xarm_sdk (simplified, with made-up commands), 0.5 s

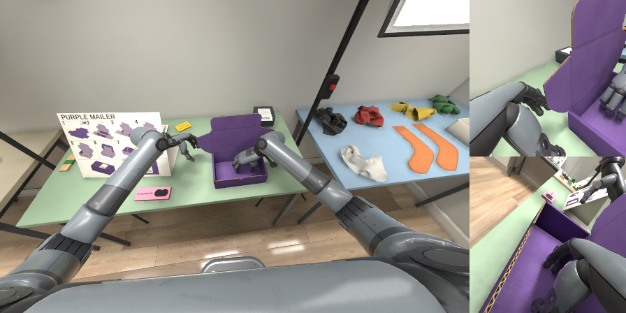R 537 -86 19, 1 0 -100, 10 99 0, 54, tips 17 12 124, 27 82 125, 6 83 124, -16 83 121. L 584 138 120, -14 -44 -89, -95 31 0, 64, tips 16 -6 123, 27 -86 125, 6 -87 124, -16 -87 121. Base. Head -4 52. Camera 122 -5 662, 62 -4 -79, -7 -100 0
right.set_servo_cartesian([537.0, -86.2, 18.8, -180.0, 0.4, 174.1])
right.set_gripper_position(476)
right.move_thumb(17.2, 12.4, 123.5)
right.move_index(26.8, 82.2, 124.5)
right.move_middle(5.6, 83.2, 124.4)
right.move_ring(-15.8, 82.9, 120.9)
left.set_servo_cartesian([584.1, 138.0, 119.5, 179.9, -27.5, -107.9])
left.set_gripper_position(566)
left.move_thumb(16.5, -6.2, 123.3)
left.move_index(27.2, -86.3, 124.7)
left.move_middle(5.6, -87.1, 124.3)
left.move_ring(-16.2, -87.0, 121.2)
base.move(0.0, 0.0, 0.0)
head.move(-4.1, 52.0)

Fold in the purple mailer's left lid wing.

right.set_servo_cartesian([536.7, -88.1, 8.5, -179.5, 0.2, 173.9])
right.set_gripper_position(541)
right.move_thumb(16.2, 8.4, 123.5)
right.move_index(26.8, 85.4, 124.7)
right.move_middle(5.6, 85.6, 124.5)
right.move_ring(-15.8, 82.8, 120.9)
left.set_servo_cartesian([529.2, 121.5, 112.6, 182.3, -27.6, -112.9])
left.set_gripper_position(665)
left.move_thumb(16.4, 0.5, 123.4)
left.move_index(27.6, -95.2, 124.5)
left.move_middle(5.6, -94.9, 124.8)
left.move_ring(-17.3, -94.5, 120.8)
